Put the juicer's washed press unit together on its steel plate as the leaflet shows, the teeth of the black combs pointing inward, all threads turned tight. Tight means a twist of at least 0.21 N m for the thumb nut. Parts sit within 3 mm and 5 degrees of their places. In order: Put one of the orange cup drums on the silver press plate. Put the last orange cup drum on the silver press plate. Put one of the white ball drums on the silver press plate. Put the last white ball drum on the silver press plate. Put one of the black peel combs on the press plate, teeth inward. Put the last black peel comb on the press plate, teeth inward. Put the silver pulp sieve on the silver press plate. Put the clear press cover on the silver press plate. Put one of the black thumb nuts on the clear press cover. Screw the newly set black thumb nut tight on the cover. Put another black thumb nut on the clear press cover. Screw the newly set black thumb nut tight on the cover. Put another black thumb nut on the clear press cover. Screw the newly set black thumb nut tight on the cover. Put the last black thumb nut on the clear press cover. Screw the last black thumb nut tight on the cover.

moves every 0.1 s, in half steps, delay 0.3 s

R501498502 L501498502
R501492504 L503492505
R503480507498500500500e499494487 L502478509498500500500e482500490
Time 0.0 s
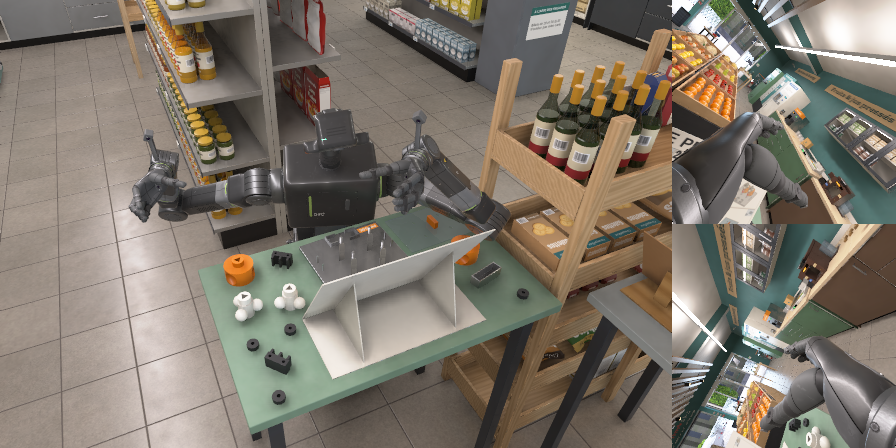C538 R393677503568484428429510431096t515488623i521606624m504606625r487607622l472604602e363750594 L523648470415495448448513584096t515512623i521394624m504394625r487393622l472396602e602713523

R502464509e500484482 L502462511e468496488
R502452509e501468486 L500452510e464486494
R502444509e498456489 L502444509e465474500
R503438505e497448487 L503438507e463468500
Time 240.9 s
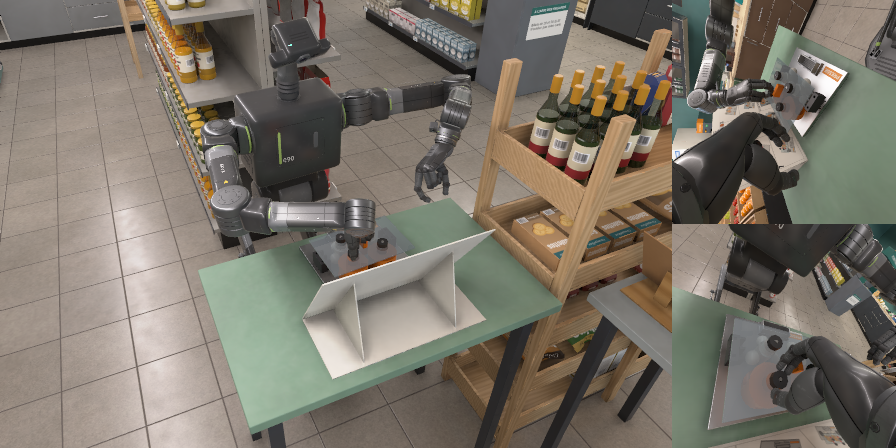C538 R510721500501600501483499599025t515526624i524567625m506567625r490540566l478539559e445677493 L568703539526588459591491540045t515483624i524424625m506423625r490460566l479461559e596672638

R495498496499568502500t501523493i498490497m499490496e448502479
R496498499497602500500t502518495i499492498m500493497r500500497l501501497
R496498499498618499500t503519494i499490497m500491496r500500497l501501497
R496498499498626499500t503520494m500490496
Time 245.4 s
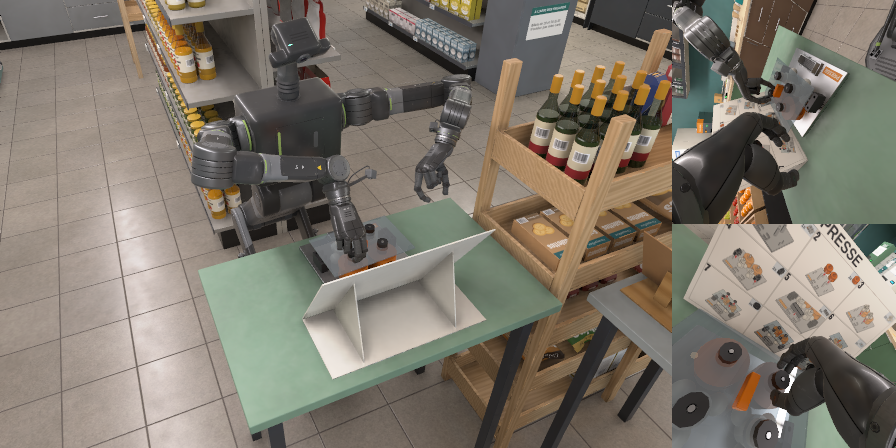C538 R510722501499600500556501417033t515523624i524571625m506571625r490540566l478540559e423651492 L567703539526588459591491540045t515483624i524424625m506423625r490460566l479461559e596672638

R498490499501420498500e461508499
R500490497500428497500e475526494
R500492497500428497500e484548488
R497496498501422498500e495572484
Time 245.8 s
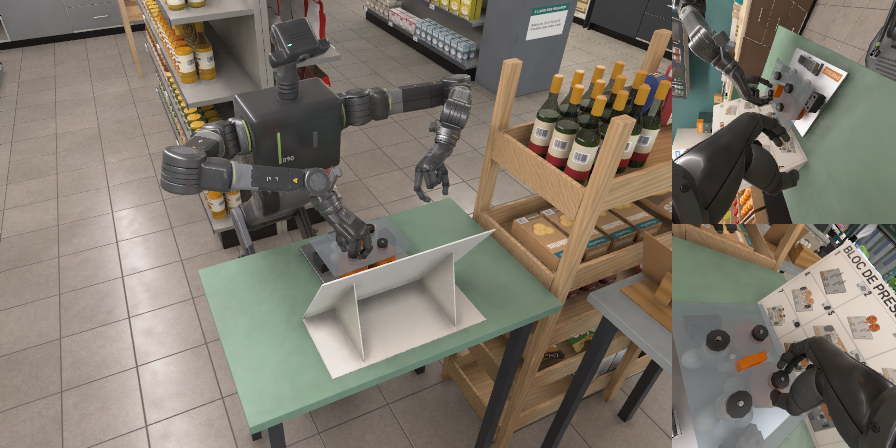C538 R510721501499600500593501464033t515523624i524571625m506571625r490540566l478540559e413651492 L568703539526588459591491540045t515483624i524424625m506423625r490460566l479461559e596672638

R496498499500418500500
R496500499500412500500
R500496500498402499500
R499498502500392500500
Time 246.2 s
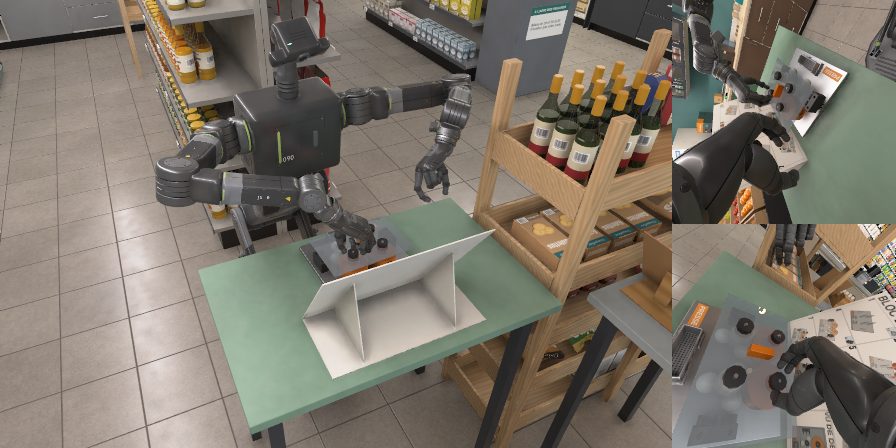C538 R510720501499600500598500522033t515523624i524571625m506571625r490540566l478540559e410664489 L568703539526588459591491540045t515483624i524424625m506423625r490460566l479461559e595672638

R499498502500386500500e595528503
R500500500500386500500
R499504502500384500500e615506520
R499508502498384499500t500504500i500495500m500496500
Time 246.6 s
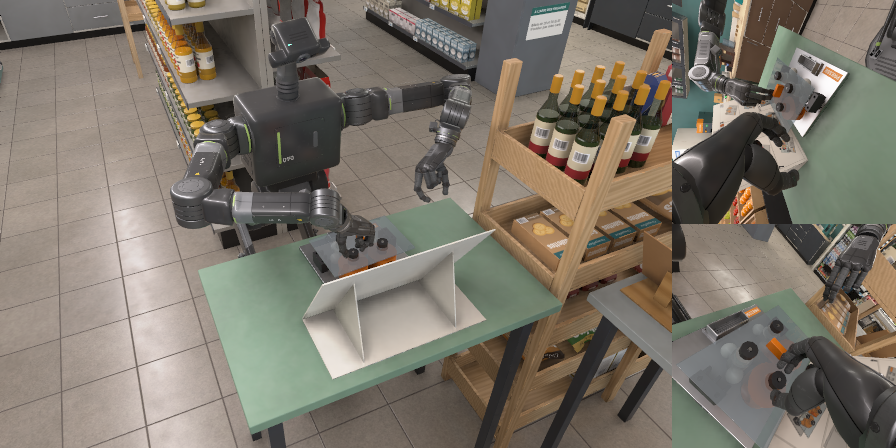C538 R510720500500600500562500579033t515523624i524571625m506571625r490540566l478540559e424674488 L568703539526588459591491540045t515483624i524424625m506423625r490460566l479461559e596672638

R499510502497384500500e608494535
R497508500497392500500t500504500i500495500m500495500e593478536
R497502500497414500500t500504500i500497500m500497500e567476530
R496500499497452500500t500503499
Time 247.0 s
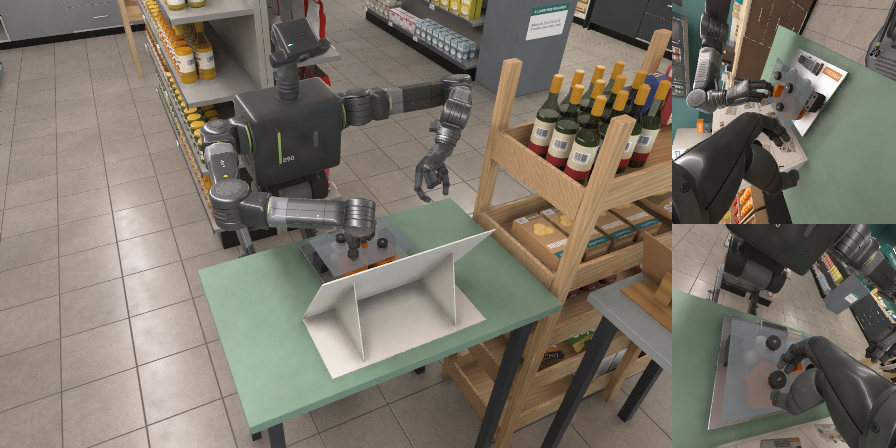C538 R510721500501600501486499599029t515525624i524568625m506569625r490540566l478540559e446675493 L568703539526588459591491540045t515483624i524424625m506423625r490460566l479461559e595672638

R496500499499508502500t501513497i499492498m500494498r500501498l501500499
R497500498499558502500t502523493i498487496m500490496r500500497l501500497
R495500496497596500500t502523493e428506469
R496498499498618499500i498486496m499489496r500500497
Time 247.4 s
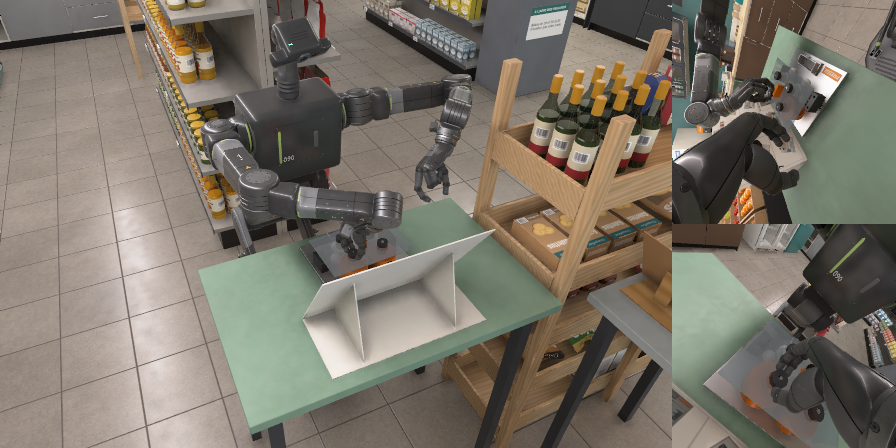C538 R510722501501600501441500581024t515527624i524567626m506565625r490540566l478540559e453672497 L568703539526588459591492540045t515483624i524424625m506423625r490460566l479461559e596672638

R494498501500626500500t504519494i498487496m499490496r500500497l500500498e383498466
R494498501501626498500t505517495i498488497m499491497l500500498
R497498500500626500500t506515496i498491498m500493498r500500497l500501498e383476486
R497500500500620497500t507513497m500494498l500501498
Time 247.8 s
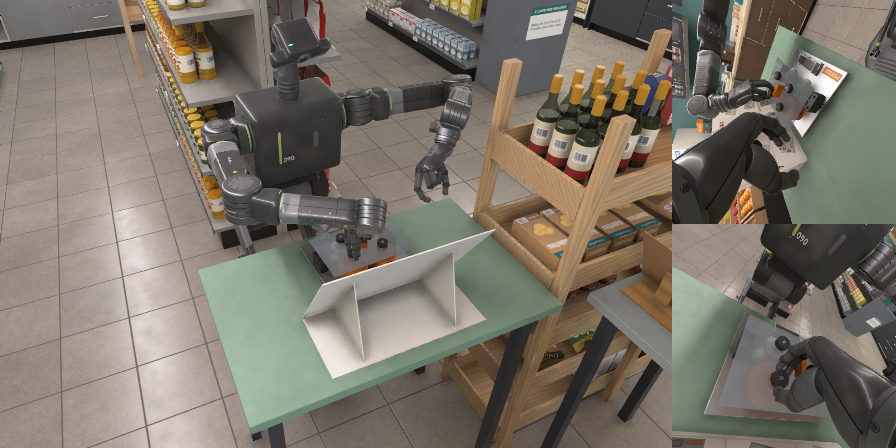C538 R510722500500600499504501600020t513529624i524565625m506564625r490540563l479540556e435673490 L568703539526588459591491540045t515483624i524424625m506423625r490460566l479461559e596672638

R500502500500612500500t511510498i498494498m498494497r500501497l500501498
R499500502500600500500t509506499i499495498m499495498l500501498e441440509
R498500503500588500500t508505499i499496499m499497499r500501498
R496498505500578497500r500502499
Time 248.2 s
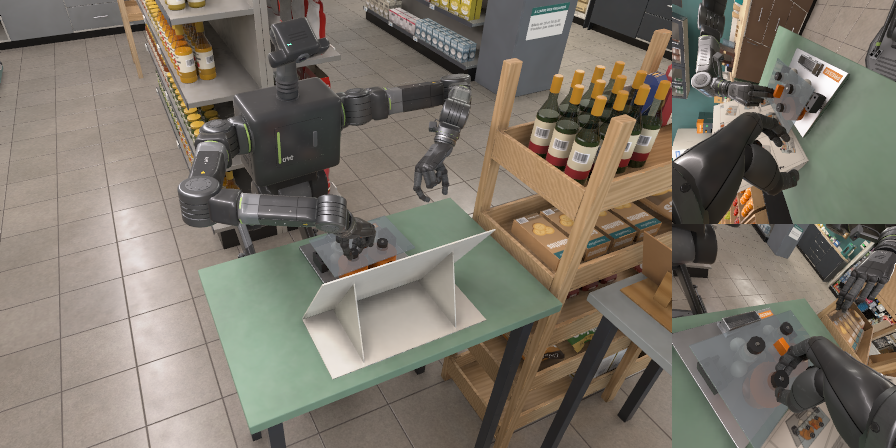C538 R510722500500600500577500564020t511529624i524565626m507565625r490540559l478541553e415668488 L567703539526587459591491540045t515483624i524424625m506423625r490460566l479461559e595672638

R495498506500574497500t508506499m500497499
R495498506500572500500t509507499i498495499
R497498508500572500500e512474507
R498500506500574500500e513520492
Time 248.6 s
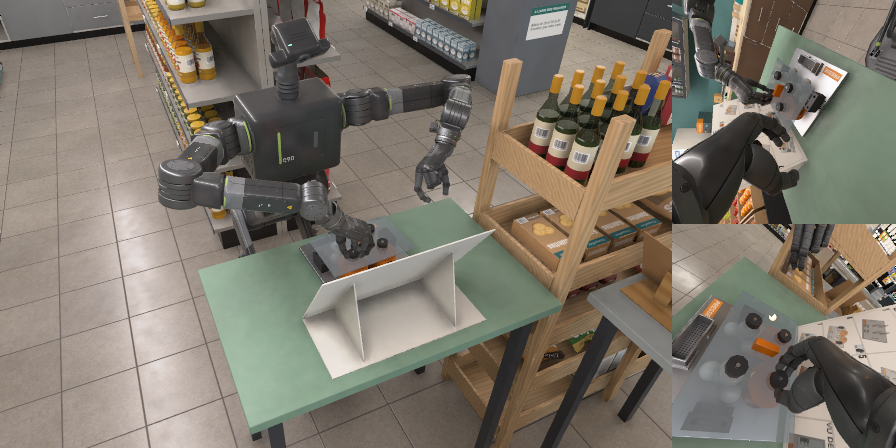C538 R510722500500600500600500510021t510528624i525565626m506564625r490542557l478542552e410654491 L568703538526588459591491540045t515483624i524424625m506423625r490460566l479461559e596672638

R497500500500574500500e519548484
R496500499500586500500
R499500502500604500500
R499498502499618502500m500493497r500501499
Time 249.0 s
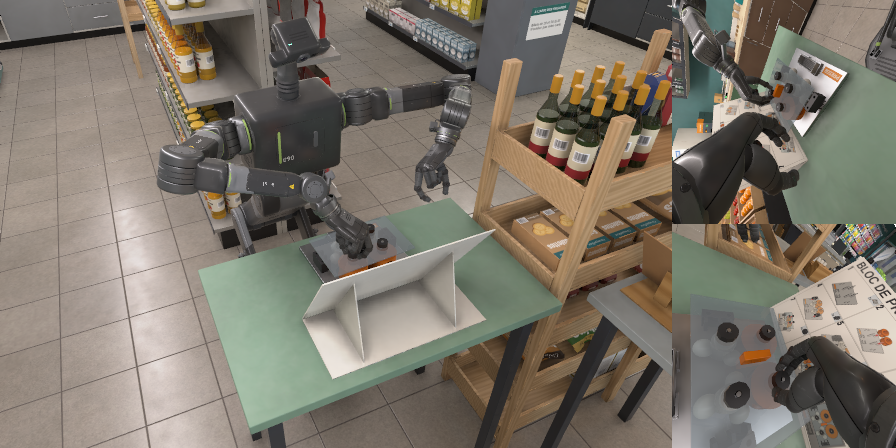C538 R510722501500600500592500461023t514528624i524564626m506566626r490542557l478542552e413655491 L568703539526588459591492540045t515483624i524424625m506423625r490460566l479461559e596672638

R497498500499624502500t502507498e616488518
R494498498499612502500i499498499m499493498l500500499e605484525
R488498499499592502500m499490497
R487498501499560502500t500506498m499489496
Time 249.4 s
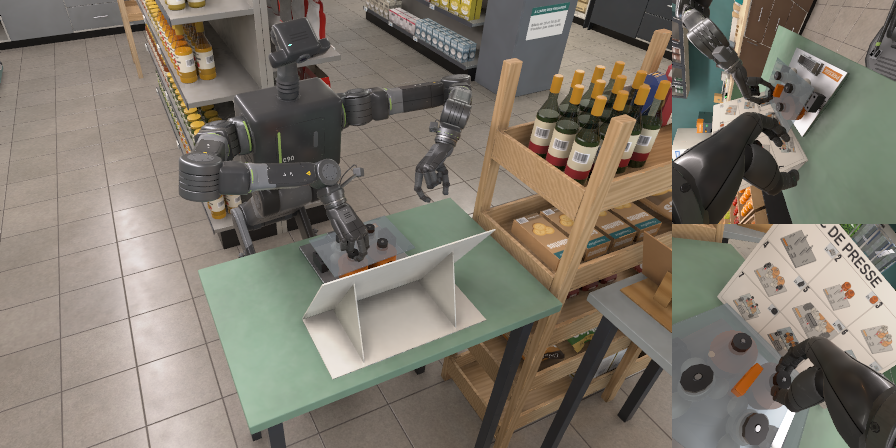C538 R511722501500600501544501410021t518529624i523562625m507568626r490543557l478542552e431655492 L568703539526588459591492540045t515483624i524424625m506423625r490460566l479461559e596672638

Rt499510498i500496499m499489496
R493498502500508503500t500512497i499495499
Rt500513497m499488496
Rm499489496
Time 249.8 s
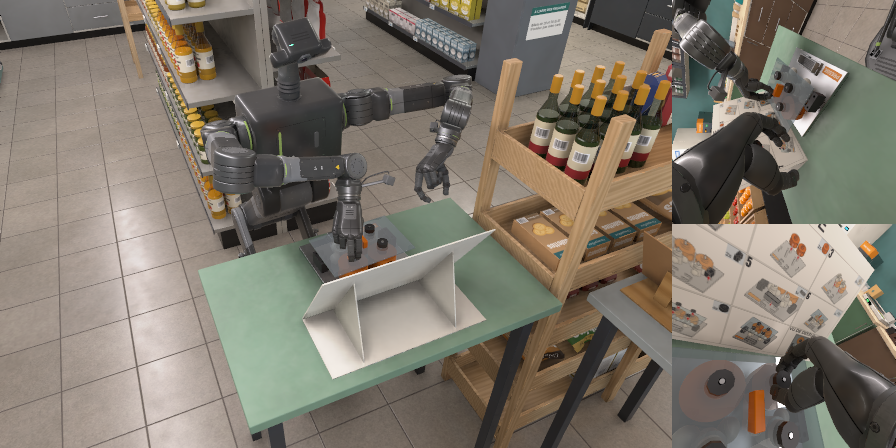C538 R511722501501600500490500400021t517529624i523563625m507567626r490543556l478542551e442654495 L568703539526588459591491540045t515483624i524424625m506423625r490460566l479461559e596672638

Rt500508498i500497499m499493498
Rt500502499i500499499m500498499
Rt500499500i500501500m500501500
Rt500499500i500501500
R493500502t500498500i499502500m500502500
Rt500497500i499502500m500502500
